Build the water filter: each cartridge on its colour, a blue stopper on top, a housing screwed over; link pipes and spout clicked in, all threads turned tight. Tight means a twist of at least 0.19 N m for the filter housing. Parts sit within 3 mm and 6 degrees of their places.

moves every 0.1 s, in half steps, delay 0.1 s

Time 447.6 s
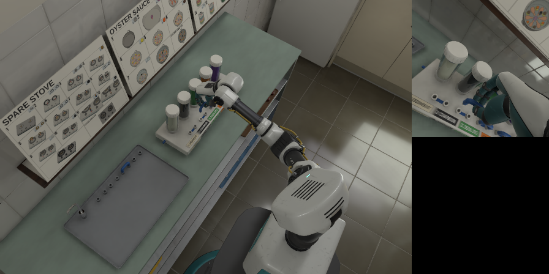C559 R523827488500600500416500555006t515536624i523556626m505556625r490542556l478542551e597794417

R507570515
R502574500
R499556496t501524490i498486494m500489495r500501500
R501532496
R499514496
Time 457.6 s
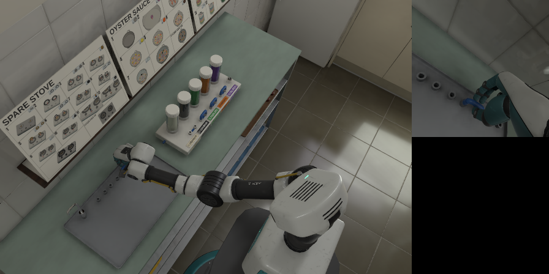C559 R443858427500600500417500556011t515533624i524558626m507559625r490540566l479539560e530791374

Rt501500500i500498500m500495500
Rt500502499i499497499m500499499
Rt501512496i498493497m499496497r500500499l500500499
Rt502523492i498490496m499493496r500500497l501500497
Rt503528489i497487495m499489495
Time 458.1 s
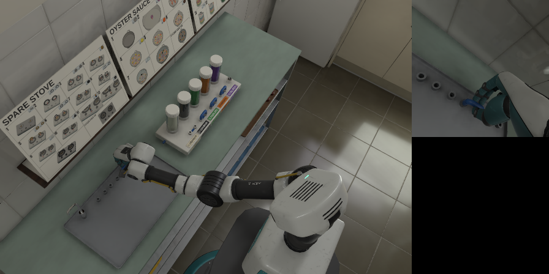C559 R443858427500600500417500556007t515534624i524555626m506556625r490540565l479539559e530791374

R502494498t503526489i497487494r500500497
R502488498i497486494r500500497l501500497
R502480498t503525490i497485494m499488494
R501472496t503524490r500500497
R510462500r499500497l500500498
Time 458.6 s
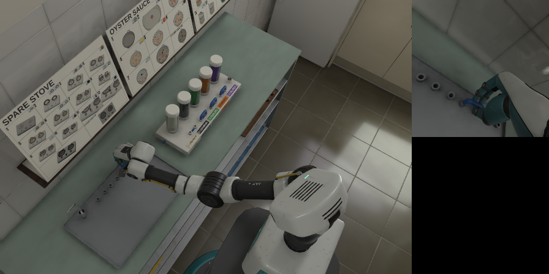C559 R443856427500600500417500556006t515536624i524556626m506557625r491540561l480539555e530792374

R525450506500498500500
R549440514
R570428520t503525490r500501498l500501499
R589428523
R598434526
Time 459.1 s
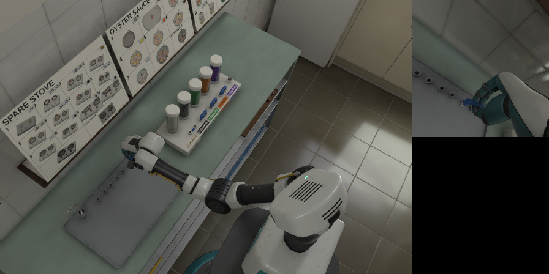C559 R453843430500600501417499556006t515535624i523555626m506556625r490540558l479540553e537800371

R604444525r500501499l500501499
R608452526
R612462527
R611468532r500501499l500501499
R609472542
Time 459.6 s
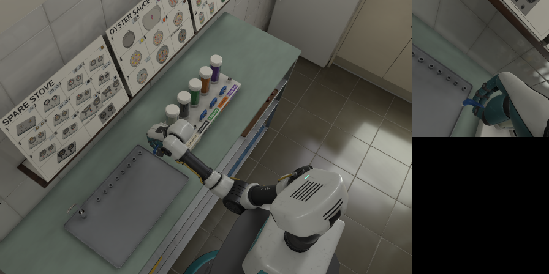C559 R480831437500600501417499556006t514535624i523555626m506556625r490542557l478541551e554811375

R601474556
R591478572
R579480584500498500500
R569484594
R560490599
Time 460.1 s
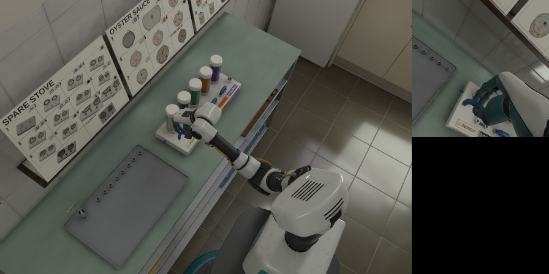C559 R502826454500600501416499555006t514535624i523555626m506556625r490542556l478542551e578811394

R551502595
R542520578500500500500
R529546552
R514572524
R503578506
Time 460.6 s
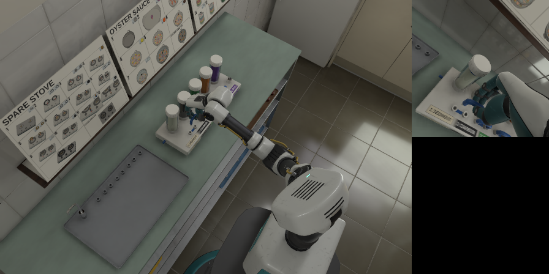C559 R513832474500600500416500555006t514535624i523555626m506556625r490542556l478542551e591803409

R499562496
R499536496
R502514498
hold
hold
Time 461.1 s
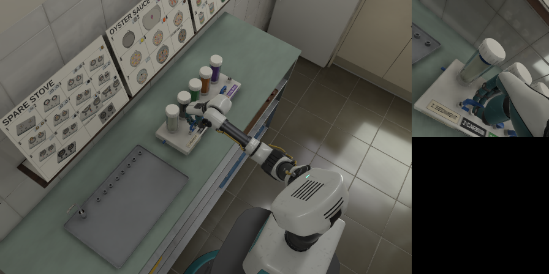C559 R513844474500600500416500555006t514535624i523555626m506556625r490542556l478542551e590805405

hold
R497502496502504502500
R497508494503506504500
R497508494503506504500
R500504498
R500502498
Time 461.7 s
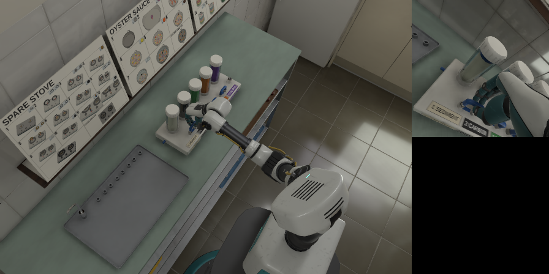C559 R513846474498600502418498557006t514535624i523555626m506556625r490542556l478542551e590807403

R500504498
R500506498
R500506498
R500508498
R500508498
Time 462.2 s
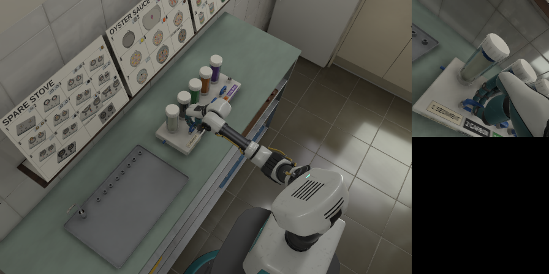C559 R513848474498600502418497558006t514535624i523555626m506556625r490542556l478542551e590807403

R500508498
R500506498500500500500
hold
hold
R500508498
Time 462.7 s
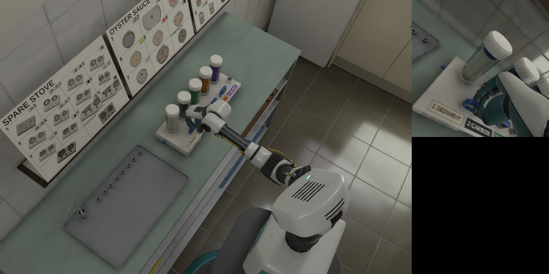C559 R513849474498600502418497558005t514535624i523555626m506556625r490542556l478542551e589807402

R500512498
R500518498
R500524498
R502528498
R502530498
hold
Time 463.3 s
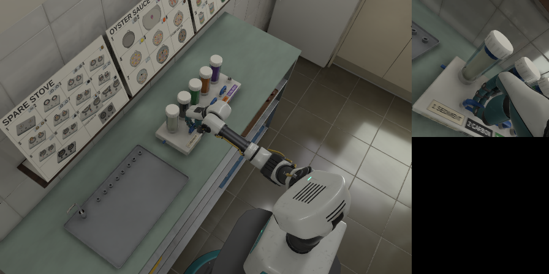C559 R513850474497600503418496558005t514535624i523554626m506555624r490542556l478542551e589807402

hold
R502516498
R502502498
R502494498
R502486498
R499486496
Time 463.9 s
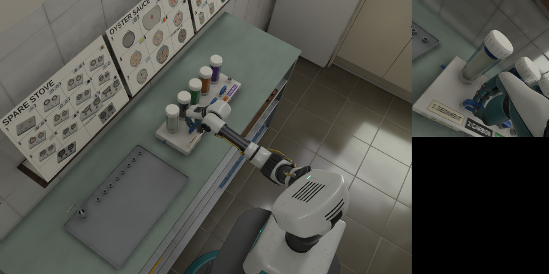C559 R513850474498600502418497558006t514534624i523554626m506555624r490542556l478542551e589807402

hold
hold
Rt502514496i499493498m500494498
Rt500499500i500499500m500499500
Rt500498500i500502500m500502500
R502490498t500496499i500504499m500504499
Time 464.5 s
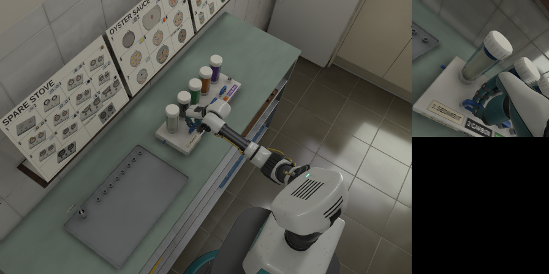C559 R513849474498600502418498558007t514533625i524555626m507556625r490542556l478542551e590807402

Rt500492499i501513499m500511499r500499502l500499501
Rt501486499i500517499m500515500r500497503l501497503
Rt501491500m500512501r500499506l501498505
Ri499507500r500499504
Rr500500503
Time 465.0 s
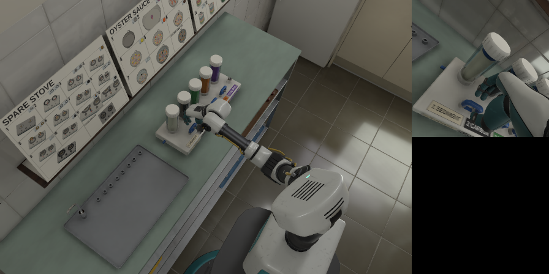C559 R513848474498600502418497558035t515521624i524571625m507570625r490540559l479539553e590807403

Rt500501500r500500502l500501503
R501490496498502500500r500500502
R501476494494506503500r500500502
R502466489489512508500r500500502l500500501
R506466485484520513500r500500502
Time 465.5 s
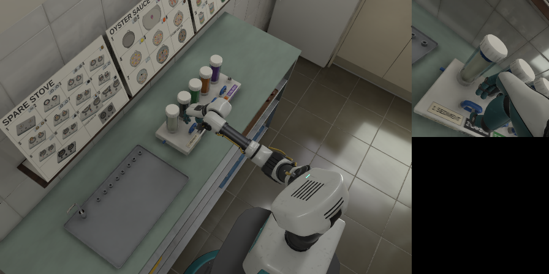C559 R513846473497600499420498560036t515521624i523573625m507572625r490540564l478540558e590807403

R509470482480526516500l500499501
R511474482479528518500r500500501
R511476480479528520500
R511478480479528522500
R509482480482528523500
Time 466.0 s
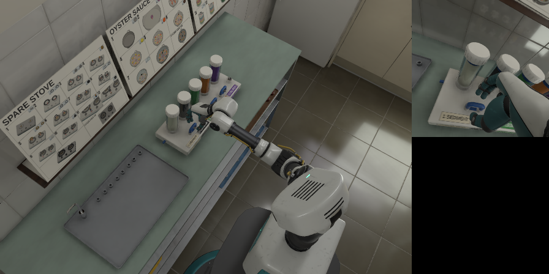C559 R514839469480597485435499576036t515521624i523573625m507572625r490540565l478539559e599805405

R507488483484528523500
R500494486484528525500
R494498489484528525500
R490502490486528525500
R488506490488528526500
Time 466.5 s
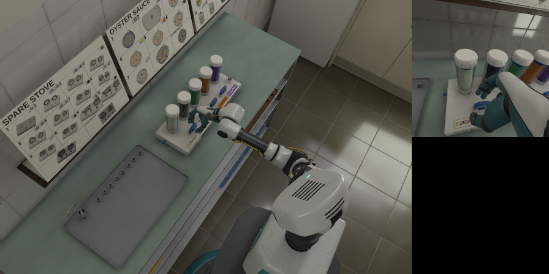C559 R514837465456588480456499590036t515521624i523573625m507572625r490540565l478539559e609804403

R488506492491528528500
R492504491491528528500
R494502489491528528500
R494502489493528528500
R494502491495528527500
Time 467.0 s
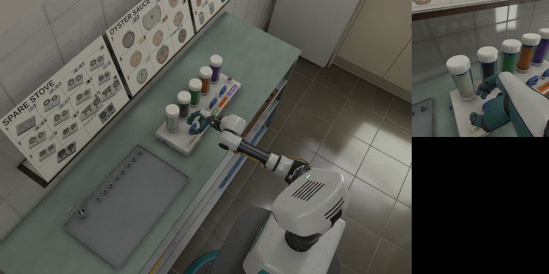C559 R511838464433573486479500598036t515521624i523573625m507572625r490540565l478539559e612808396

R496502490497528529500
R496500489498526527500
R497500484500522522500
R496498489499516516500
R497498492500508510500
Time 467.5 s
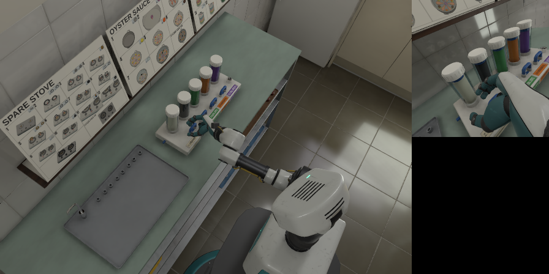C559 R510839462417556501501500600036t515521624i523573625m507572625r490540565l478539559e611814386

hold
hold
hold
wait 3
R498498500
hold
